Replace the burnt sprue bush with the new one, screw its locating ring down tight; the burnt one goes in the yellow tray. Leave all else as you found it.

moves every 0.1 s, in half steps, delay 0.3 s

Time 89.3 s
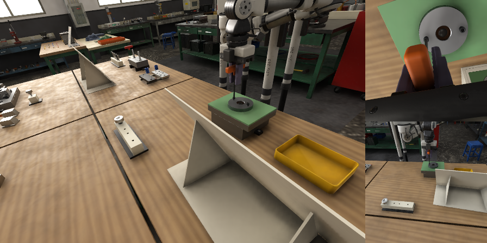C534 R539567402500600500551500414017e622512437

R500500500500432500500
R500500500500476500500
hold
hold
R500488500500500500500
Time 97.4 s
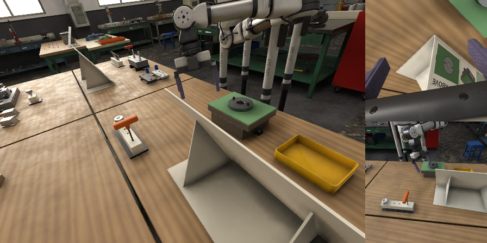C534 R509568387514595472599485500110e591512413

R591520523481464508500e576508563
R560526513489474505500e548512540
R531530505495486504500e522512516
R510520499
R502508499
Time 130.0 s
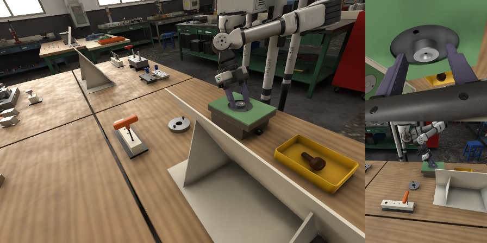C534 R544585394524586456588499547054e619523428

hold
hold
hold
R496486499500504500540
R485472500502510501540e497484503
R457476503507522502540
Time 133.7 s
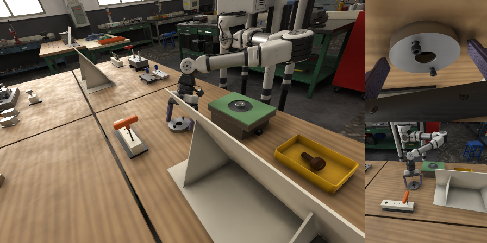C534 R482605397472589464578500438102e588542406

R500498500500500500490
R500498500500500500490
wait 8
R500496500
hold
hold
R500486500
R500474500
R502464499501494502500
R506454500502486501500
R521440500504476499500e501462504
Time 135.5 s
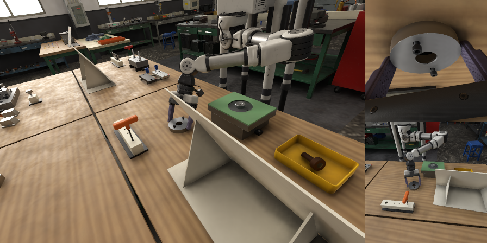C534 R482604397472589465578500438090e588541405

R537428499505466496500e511450507
R558426497506460498500e524456516
R572434497506456498500e536460522
R582444496503456497500e542464527
R586450495503456497500e549468531
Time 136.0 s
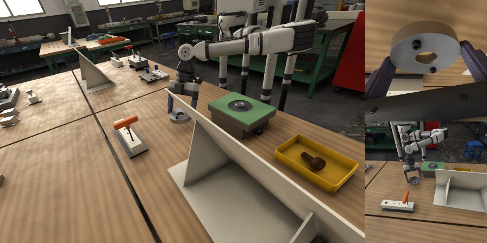C534 R485593396477590464586501449090e589533406

R591458495501456498500e555472536
R593464495499454498500e558474539
R595470496498454499500e557478543
R599474495495456497500e554480546
R599482495495456497500e557484550
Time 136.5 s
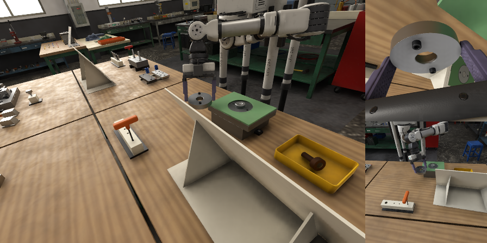C534 R508577395496592462600500490090e601524414

R597490495493456498500e553486551
R587504498493460498500e547498544
R573518499493466498500e536504535
R544524499495478497500e517508516
R515524502498490499500e505506503
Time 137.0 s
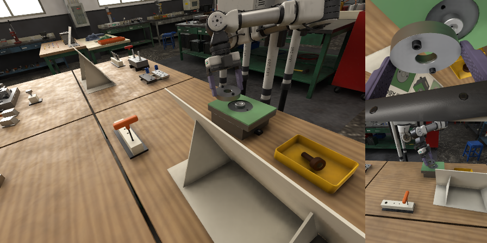C534 R534572394513591460595500531090e616520427

R501512502e499502498
R500502500e498500499
Re500498500
hold
hold
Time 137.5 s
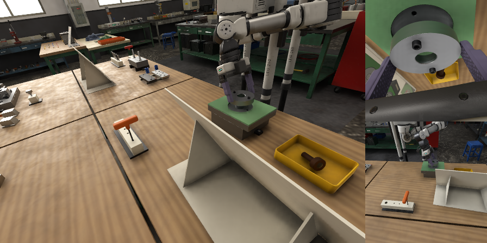C534 R544578394521589460588500547090e621522431

hold
hold
R499496502
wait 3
R501504502
R499512502
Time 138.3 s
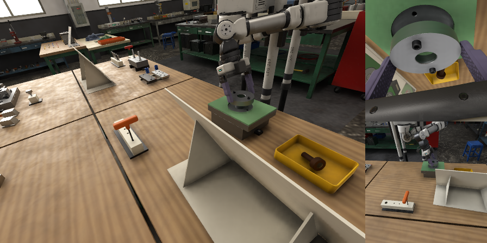C534 R544579394521589460588500547090e621522431

R499514504
R499512502
R501512502
R501512502
R501506502498496501500
R501502502
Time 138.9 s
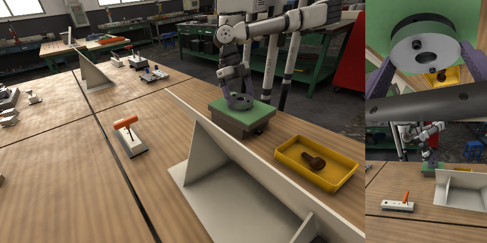C534 R544582394521589460588500547090e621524430

R500500500500502500500
R498498501500508500500
R498496501500500500500
R501496502500494500500e495492497
R501496502500498500500e498492501
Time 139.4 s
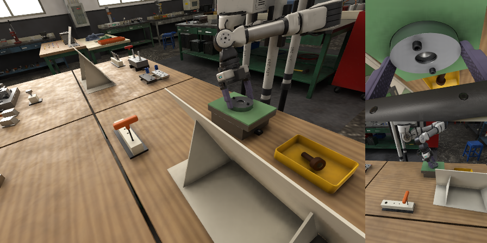C534 R544585394522589460587500549090e621526429

R498496501498506501500e504498505
Re503500503
R498496501500498500500
hold
hold
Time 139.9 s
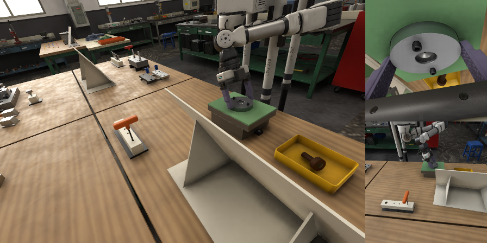C534 R544585394521589460588500547090e621525430

R501496502498498501500
R501498502
R501498502498502499500
R501500502499504498500
R501500502500502500500
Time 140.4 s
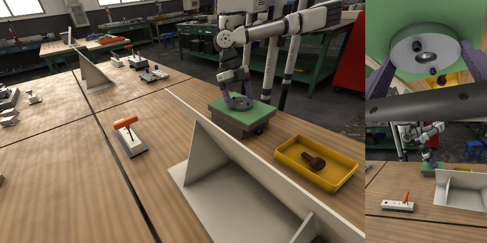C534 R544585394522589460588500548090e621525429

R501502502
R501502502500498500500
hold
hold
R500496500500500500500
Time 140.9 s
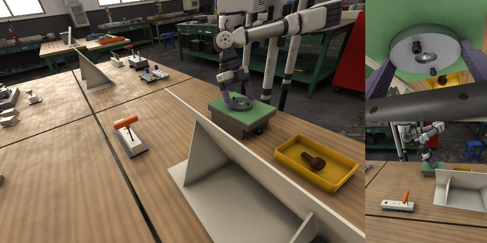C534 R544586394522589459588500547090e621525429

hold
hold
hold
R500500500500500500516
hold
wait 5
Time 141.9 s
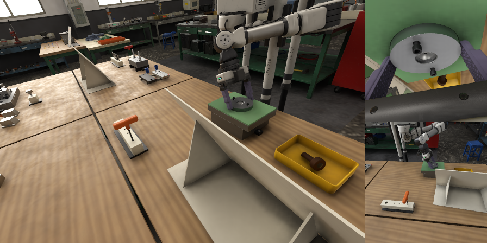C534 R544586394522589459588500547093e621526429

hold
R501484502500500500460
R500466500500500500460
R493456498502504499460
R479454494506510498500
R450458486513522494500e459474469
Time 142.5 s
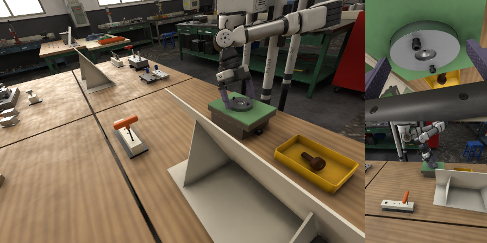C534 R544584394522589459588500547106e621525429

R422464478518532490460e434474447
R402470473520538490463e416478438
R393474470520542492500
R388478469519544494500
R386480470519544494500
